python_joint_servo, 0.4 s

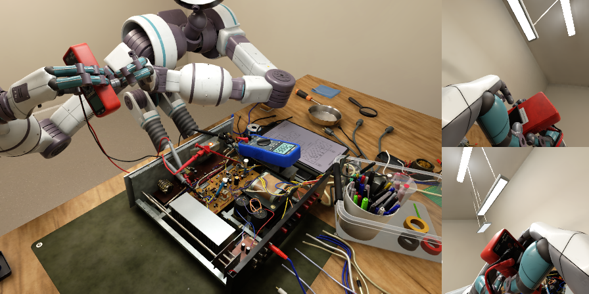R joints 17 50 68 107 149 -79 6, 392 -556 365, 8 97 -21, 80 7 60, 72, tips 21 12 153, 29 105 155, 6 105 155. L joints 116 -15 -89 116 -28 -76 147, 397 -513 357, 11 -99 2, -80 -10 -59, 31, tips 24 -23 135, 24 -94 137, 9 -55 90. Torso joints 273. Camera 1039 -831 667, -52 61 -60, 74 67 5
right.servo_j([0.295, 0.881, 1.191, 1.870, 2.601, -1.371, 0.098])
right.gripper.move(0.072)
right.move_thumb(0.021, 0.012, 0.153)
right.move_index(0.029, 0.105, 0.155)
right.move_middle(0.006, 0.105, 0.155)
left.servo_j([2.017, -0.258, -1.555, 2.024, -0.492, -1.329, 2.571])
left.gripper.move(0.031)
left.move_thumb(0.024, -0.023, 0.135)
left.move_index(0.024, -0.094, 0.137)
left.move_middle(0.009, -0.055, 0.090)
torso.move(0.273)

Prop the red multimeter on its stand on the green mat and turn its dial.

right.servo_j([0.294, 0.882, 1.193, 1.870, 2.601, -1.371, 0.099])
right.gripper.move(0.058)
right.move_thumb(0.024, 0.044, 0.148)
right.move_index(0.030, 0.086, 0.153)
right.move_middle(0.007, 0.095, 0.153)
left.servo_j([2.018, -0.276, -1.548, 2.012, -0.499, -1.333, 2.570])
left.move_thumb(0.024, -0.022, 0.135)
left.move_middle(0.009, -0.055, 0.092)
